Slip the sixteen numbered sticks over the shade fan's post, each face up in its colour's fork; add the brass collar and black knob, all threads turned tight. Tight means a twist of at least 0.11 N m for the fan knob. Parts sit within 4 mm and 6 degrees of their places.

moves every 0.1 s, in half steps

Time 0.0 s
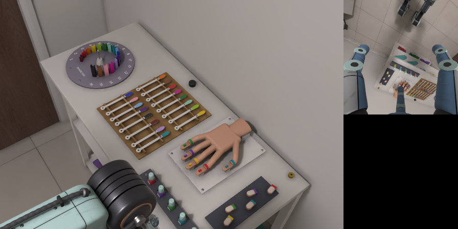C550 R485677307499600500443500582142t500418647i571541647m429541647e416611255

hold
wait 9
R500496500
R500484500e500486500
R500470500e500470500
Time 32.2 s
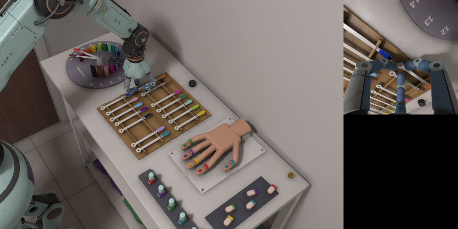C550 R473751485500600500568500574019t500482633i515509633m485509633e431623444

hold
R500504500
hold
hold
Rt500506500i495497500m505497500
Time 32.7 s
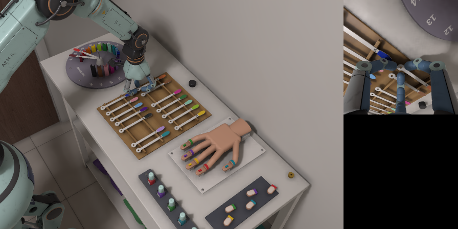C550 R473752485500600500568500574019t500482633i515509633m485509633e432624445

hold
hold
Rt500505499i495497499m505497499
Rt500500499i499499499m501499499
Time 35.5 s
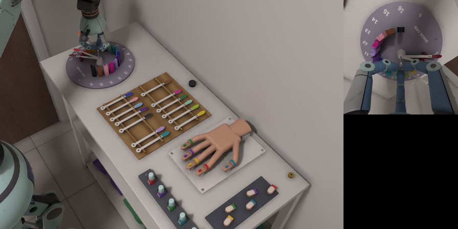C550 R434735524501600499424501565009t500487633i511506633m489506633e408620459

R500510500
R500510500
R502512499
R500512500
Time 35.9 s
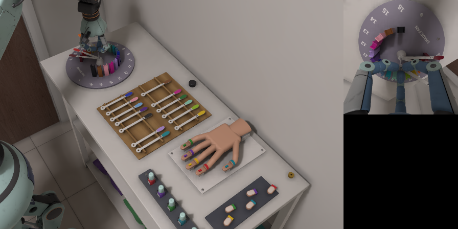C550 R434737524501600499424501565009t500487633i511506633m489506633e408621460

R500512500
R500512500
R500512500
R500510500
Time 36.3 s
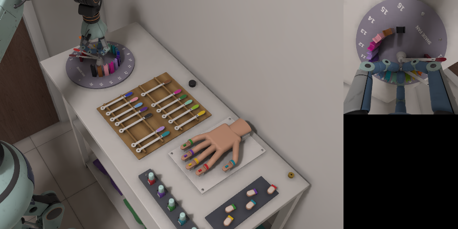C550 R434740524501600499424501565009t500487633i511506633m489506633e408622461

R500510500
R500512500
R500512500
R500512500
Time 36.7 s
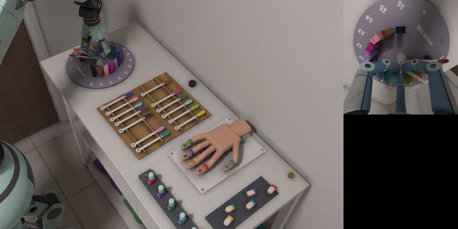C550 R434742524501600499424501565009t500487633i511506633m489506633e409624462

R500512500
R500510500
R500510500
R500510500
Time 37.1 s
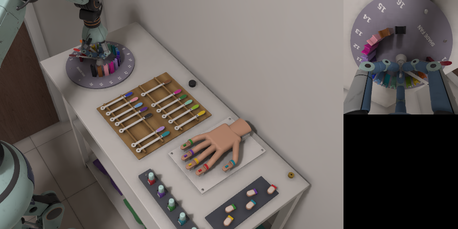C550 R434744524501600499424501565009t500487633i511506633m489506633e409625462

R500508500
R500504500
hold
hold
R500506500
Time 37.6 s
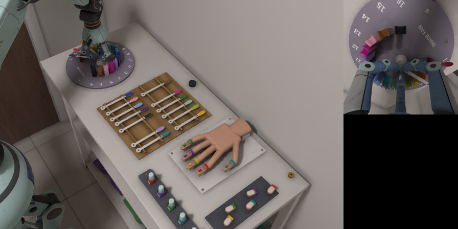C550 R434745524501600499424501565009t500487633i511506633m489506633e409626463

R500510500502500499500
R500512500
R500510500
R500508500
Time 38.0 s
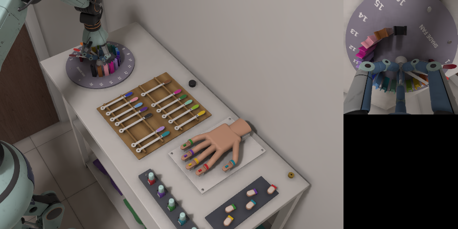C550 R434748524501600500424501565009t500487633i511506633m489506633e409627463

hold
hold
R500500500t500502499i497498498m504499497
R500498500t500501499i499499499m502500499
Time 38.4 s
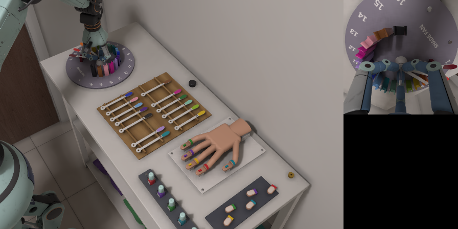C550 R434748524501600500424501565009t500487633i511506633m489506633e409627463

Rt500499500i501501500m499501500
R500492500t500496500i503502500m497502500
R500472500t500494500i505503500m495503500
R505450496
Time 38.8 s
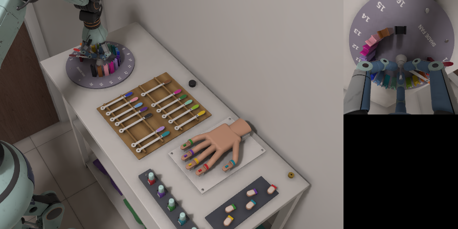C550 R434744524501600500424501565017t500483633i514508633m486508633e409625462

R521432474500504500500
R543430450500512500500
R566456424500528500500
R584490408500544500500i500500499m500500499
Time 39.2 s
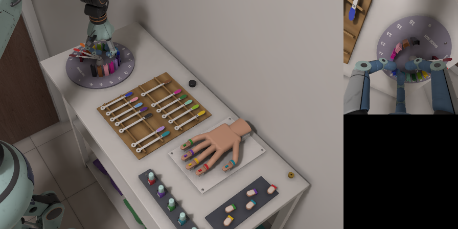C550 R444732511501600500434501575021t500481633i516509633m484509633e411615453

R591506399500558500500
R591508397500566500500
R589506400500570500500
R587508400501574502500
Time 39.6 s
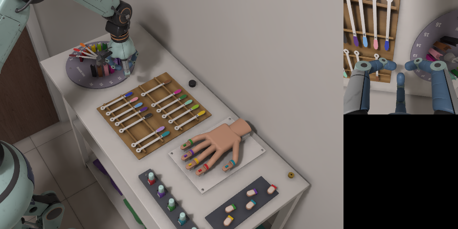C550 R464734489501600500479500598021t500481633i516509632m484509632e421612443

R589508400501578502500
R589506400498578501500
R589506400498574501500
R589508400500570500500
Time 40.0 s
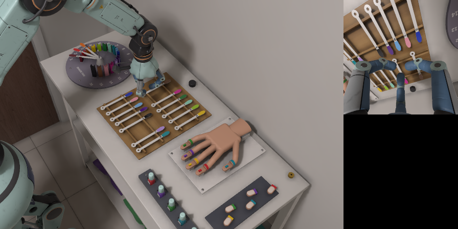C550 R484735467499600500535500594021t500481633i516509632m484509632e430612433

R589508398499564498500
R587508400499556498500
R586516403500542500500
R578528411500526500500
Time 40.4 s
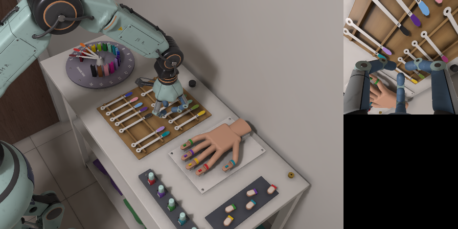C550 R502738446499600501567500574021t500481633i516509632m484509632e440617423

R550542442
R523548474497504499500
R506532494
R500512500
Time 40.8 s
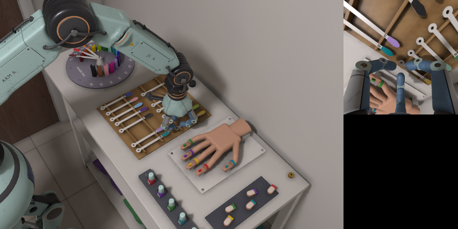C550 R507746441500600500569500572021t500481633i516509632m484509632e447624420

hold
R500500500
R500502500
R501512502500498500500
R501522504
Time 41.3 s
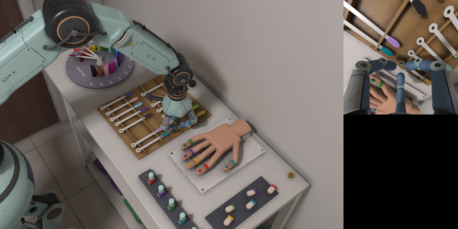C550 R507747441500600500569500573021t500481633i516509632m484509632e447625420

R503526503500498500500
R503524503
R501516502
hold
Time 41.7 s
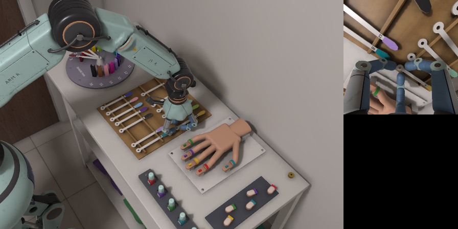C550 R508752441500600500568500573021t500481633i516509632m484509632e449628421

hold
hold
Rt500505500i496498500m504498500
hold
Rt500505500i496498500m504498500
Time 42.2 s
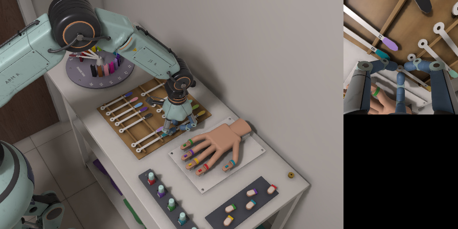C550 R508752441500600500568500573015t500485633i514508632m486508632e449628421

Rt500505500i496498500m504498500
Rt500504500i496498500m504498500
Rt500505500i496497500m504497500
R500500500t500501498i498499498m502499498
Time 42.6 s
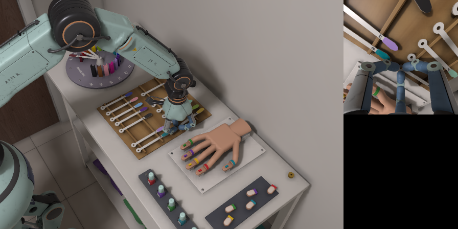C550 R508752441500600500568500573009t500488634i511507634m489507634e449628421

Rt500503496i496498496m504498496
R500498500
R500474500t500503498m504498497
R497446503500498500500
